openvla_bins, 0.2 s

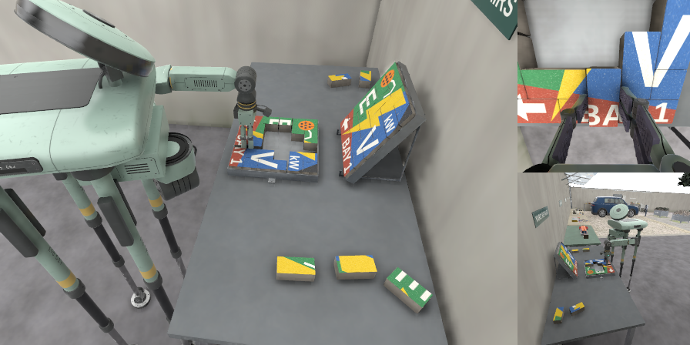R -38 -127 1250, 2 71 71, -13 70 -70, 51. Base. Camera 858, -2 -71 -71

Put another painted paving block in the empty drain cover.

127 129 129 128 128 128 91 128 128 128
